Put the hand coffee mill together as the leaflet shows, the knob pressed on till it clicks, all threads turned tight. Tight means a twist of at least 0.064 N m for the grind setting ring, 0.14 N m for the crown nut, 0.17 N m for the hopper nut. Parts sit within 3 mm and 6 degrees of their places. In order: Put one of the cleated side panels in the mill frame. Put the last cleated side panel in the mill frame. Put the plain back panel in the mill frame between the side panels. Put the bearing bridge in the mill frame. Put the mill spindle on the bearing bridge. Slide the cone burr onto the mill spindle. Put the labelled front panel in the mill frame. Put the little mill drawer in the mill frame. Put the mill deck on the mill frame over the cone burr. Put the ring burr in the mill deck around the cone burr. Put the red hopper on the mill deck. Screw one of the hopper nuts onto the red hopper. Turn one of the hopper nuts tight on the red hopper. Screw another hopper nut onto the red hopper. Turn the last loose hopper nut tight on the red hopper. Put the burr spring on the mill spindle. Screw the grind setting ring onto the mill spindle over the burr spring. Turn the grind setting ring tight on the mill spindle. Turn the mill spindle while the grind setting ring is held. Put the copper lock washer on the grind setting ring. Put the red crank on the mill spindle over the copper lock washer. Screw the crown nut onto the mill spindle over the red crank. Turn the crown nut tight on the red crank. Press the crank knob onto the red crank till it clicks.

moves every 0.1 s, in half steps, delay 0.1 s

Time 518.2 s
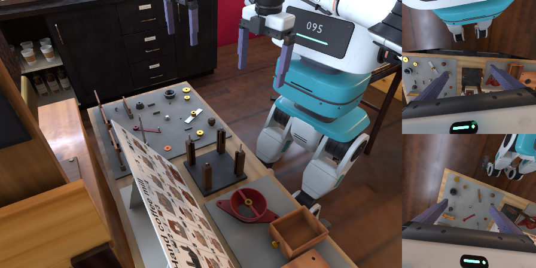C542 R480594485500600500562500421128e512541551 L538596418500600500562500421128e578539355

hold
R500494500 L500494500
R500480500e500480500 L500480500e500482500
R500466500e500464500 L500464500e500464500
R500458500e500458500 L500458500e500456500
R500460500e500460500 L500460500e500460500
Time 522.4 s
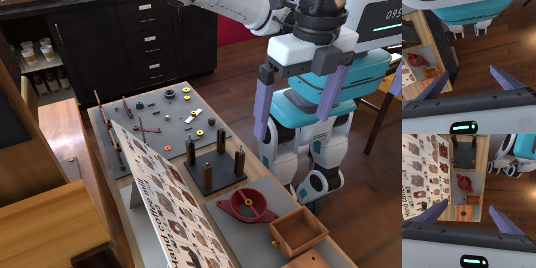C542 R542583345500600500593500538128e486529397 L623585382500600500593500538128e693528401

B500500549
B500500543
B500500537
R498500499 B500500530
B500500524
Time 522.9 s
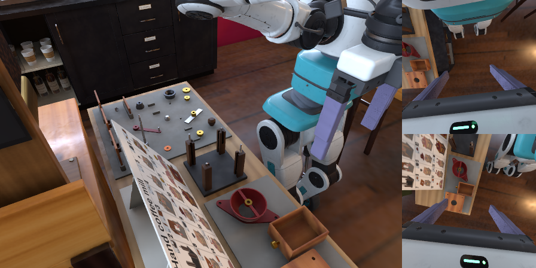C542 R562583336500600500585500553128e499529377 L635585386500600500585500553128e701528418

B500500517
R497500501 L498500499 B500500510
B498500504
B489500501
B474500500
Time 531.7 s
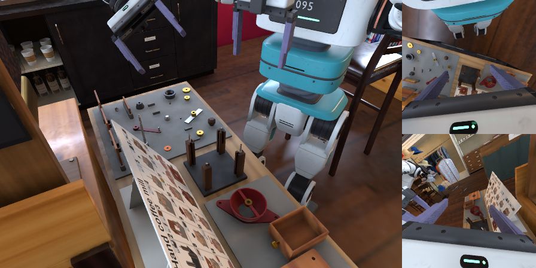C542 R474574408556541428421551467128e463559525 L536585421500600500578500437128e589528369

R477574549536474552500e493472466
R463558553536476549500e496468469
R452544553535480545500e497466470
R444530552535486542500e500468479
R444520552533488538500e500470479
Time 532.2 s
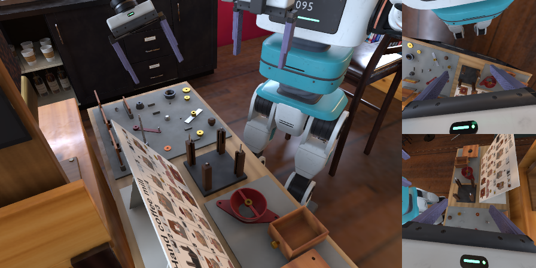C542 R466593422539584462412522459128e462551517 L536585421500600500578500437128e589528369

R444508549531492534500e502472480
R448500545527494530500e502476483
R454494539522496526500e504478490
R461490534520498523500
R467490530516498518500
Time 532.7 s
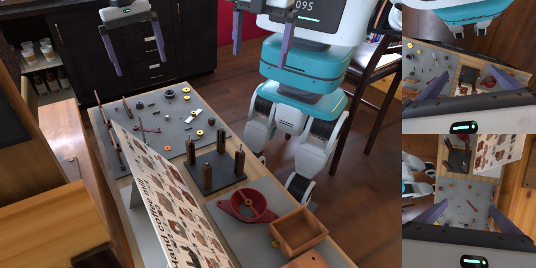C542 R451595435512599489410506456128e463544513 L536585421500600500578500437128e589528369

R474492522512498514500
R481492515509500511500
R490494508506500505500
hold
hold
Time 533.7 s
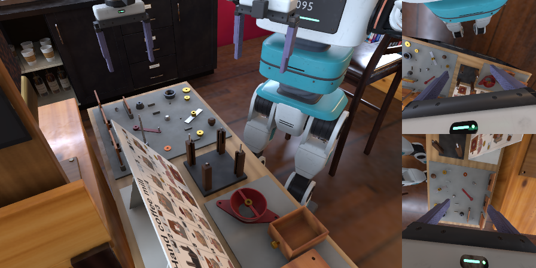C542 R443596437501600498411500455105e463542510 L537588416500600500578500437128e591530367

R465566441490500496460e494516459 L514540416
R462570438487500496460 L515544409
R460572437487500496460 L517546407
R462572435488502495461 L515546406
R462574435490502496500 L515546406
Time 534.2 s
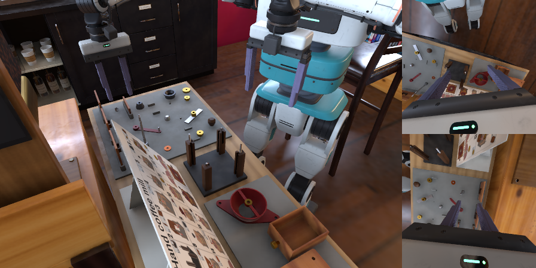C542 R433615421506599489411501455048e461548498 L541599392500600501578501437113e605540356

R463576439489500498500 L515546406e549526479
R469572451489500498500 L517544407
R476566462491500498500 L515544409
R483552477494500500500 L515546406
R494534489 L515546406
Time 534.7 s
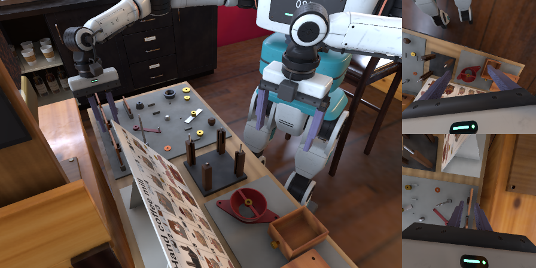C542 R425634407510598482410501455032e463559481 L546612366500600501578500437113e618549350

R497516497 L515544409
L515544409
L516542414
L513536426
L509524446
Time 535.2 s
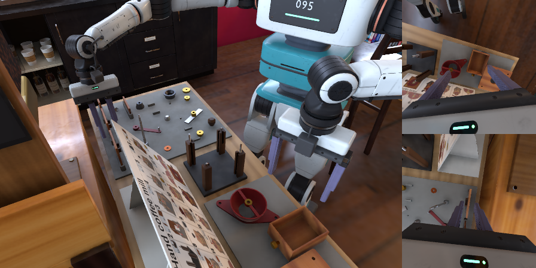C542 R424638407510598480410500456032e463562479 L550624342500600501578500437113e625556348

L504516466
L501508484
hold
L500500500
hold
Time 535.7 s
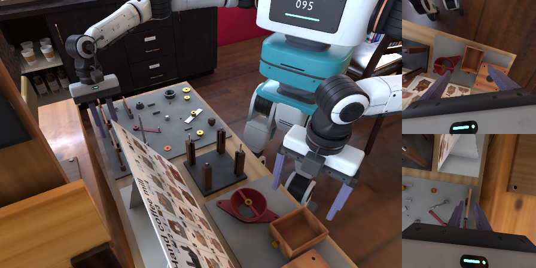C542 R424638407509598480410500456032e463562479 L551628335500600500578500437113e625558348

R501502499
R503514497
R503526497
R501538499
R501542499
R501534499
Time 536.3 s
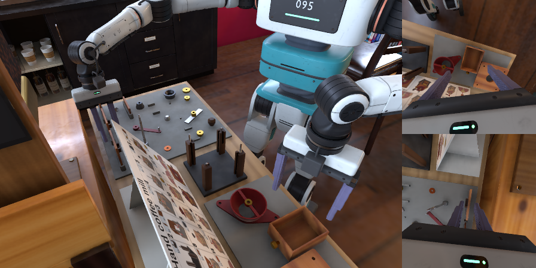C542 R425643406510598480410500456032e463564478 L551628335500600500578500437113e625558348

R500520500
R500510500
hold
hold
R500500500500500500468
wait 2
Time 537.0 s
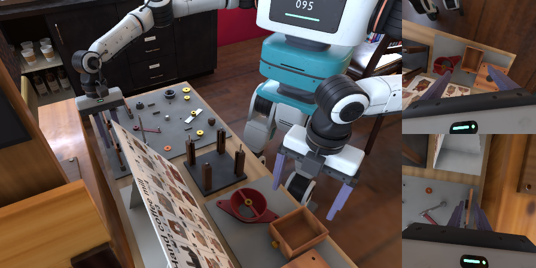C542 R425648406510598480410500456032e464567477 L551628335500600500578500437113e625558348

hold
hold
hold
hold
hold
R500482500
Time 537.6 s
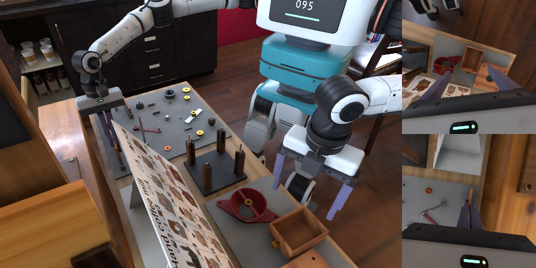C542 R425648406509598480410500456005e464567477 L551628335500600500578500437113e625558348

R500464500
R501446499500498500500
R506434500500496500500
R518418495501490501500
R532406491501484501500
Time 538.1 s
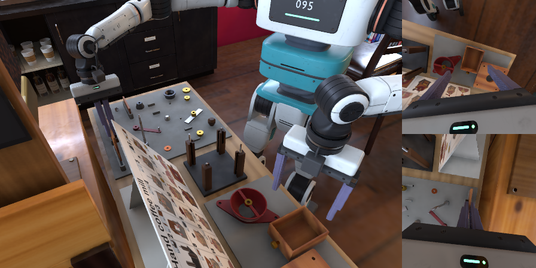C542 R426635406510598481411499454005e463562479 L551628335500600500578500437113e625558348

R539402490501482501500
R539402490503480500500e508448494
R538400488503480500500
R539400487503480503500
R540400488503480503500
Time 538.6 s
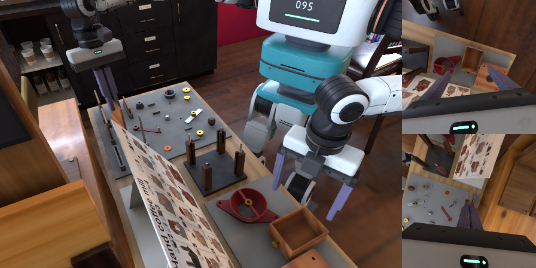C542 R436607403511598484421499438005e464548480 L551628335500600500578500437113e625558348

R539400490501480501500
R540402488503478500500
R546410485503476500500
R557436482501470501500
R567464480501464501500
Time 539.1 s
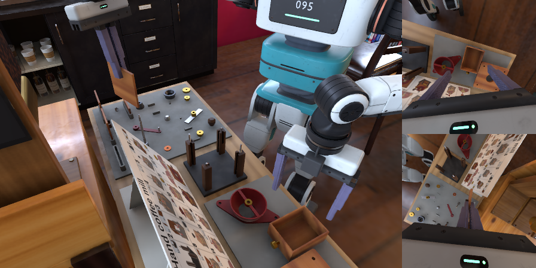C542 R448581399512599488437499423005e469536473 L551628335500600500578500437113e625558348

R570484480503462500500
R573496480503464500500
R573500480501464499500
R571502478501462499500
R571502478501462499500e517492475
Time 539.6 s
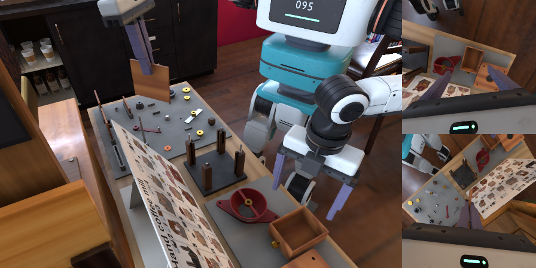C542 R468578393515599495468500405005e473533468 L551628335500600500578500437113e625558348

R573502480501464499500
R573502480500464497500
R571506478501462496500
R570508477501462496500
R570518480500464497500
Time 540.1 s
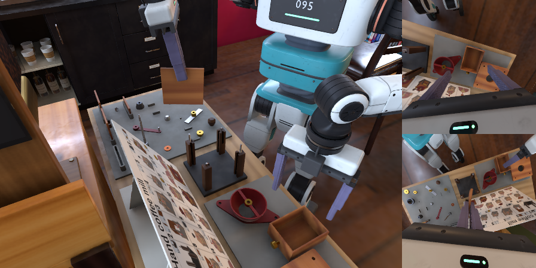C542 R488579388517598502504502400005e479532460 L551628335500600500578500437113e625558348

R566546481500468497500
R559572483498470496500
R552588485500472494500
R546592485501476496500
R542588487500478497500
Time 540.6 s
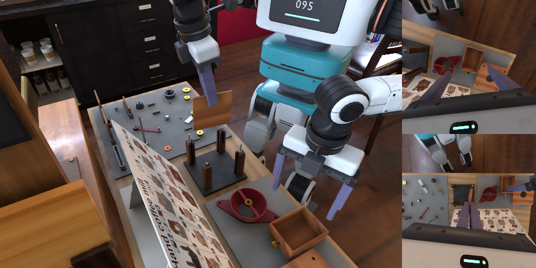C542 R505596383519598508533501406005e481540452 L551628335500600500578500437113e625558348

R536578490499482499500
R524558495499488499500e504522490
R511538497
R503516497
R500504500
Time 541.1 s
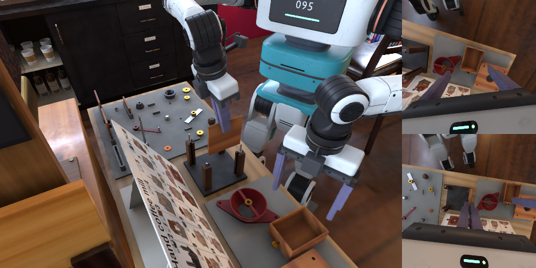C542 R512613381519598510544500410005e483548448 L551628335500600500578500437113e625558348

hold
hold
R497516500501500499500
R497532500501498499500
R500540500
R501538499
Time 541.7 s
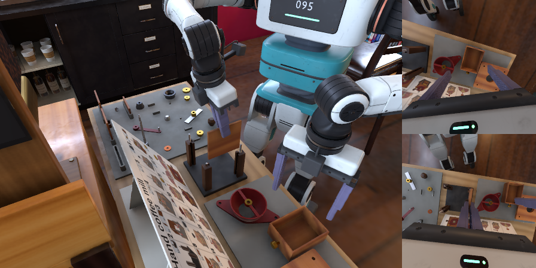C542 R511618381520597510545500411005e483551447 L551628335500600500578500437113e625558348

R500530500
R500518500
hold
hold
hold
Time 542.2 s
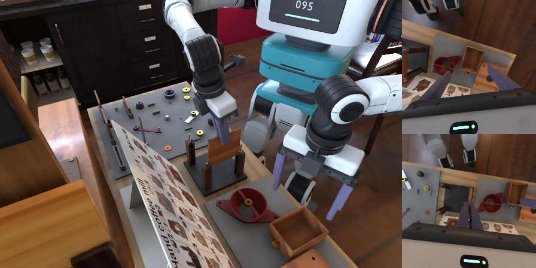C542 R512623381520597510545500411005e482554447 L551628335500600500578500437113e625558348

R500516500
R500534500
R500546500
R500552500
R499556501
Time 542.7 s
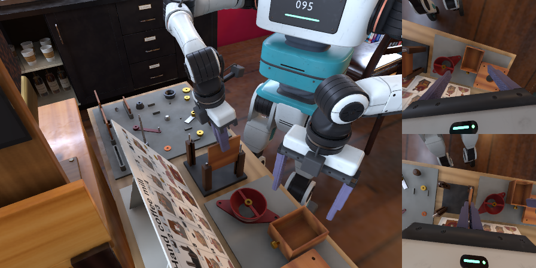C542 R512631381520597510545500411005e482557447 L551628335500600500578500437113e625558348

R500554500
R500554500
R501550501
R500536500
R500522500
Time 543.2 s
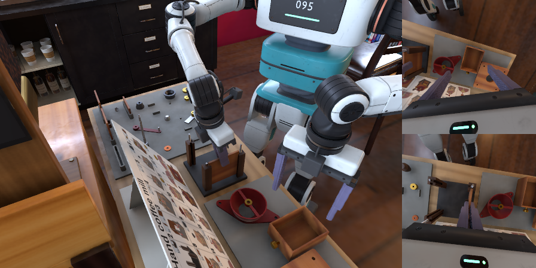C542 R512646381520597510545500411005e483565446 L551628335500600500578500437113e625558348

R500510500
hold
hold
R499504501500500500511
hold
hold
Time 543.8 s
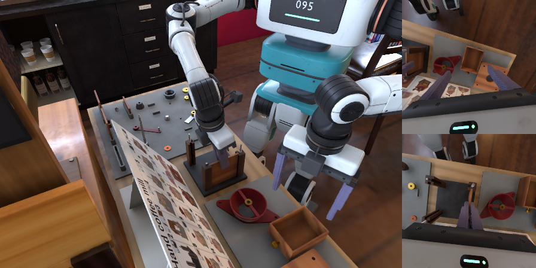C542 R512647381519598510545500411005e483567446 L551628335500600500578500437113e625558348

hold
R500504500
hold
R501496501
R500482500
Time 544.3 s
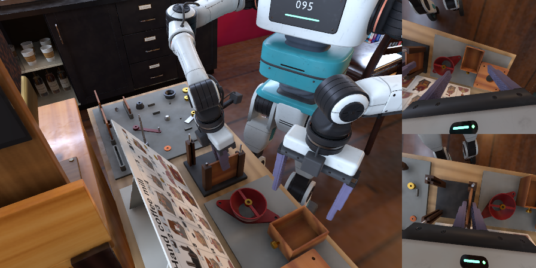C542 R512648381519598510545500411016e483567446 L551628335500600500578500437113e625558348

R500464500
R499448501
R492436503500504500516
R471426514501512501500e480456522
R452420526504520504500e473446535
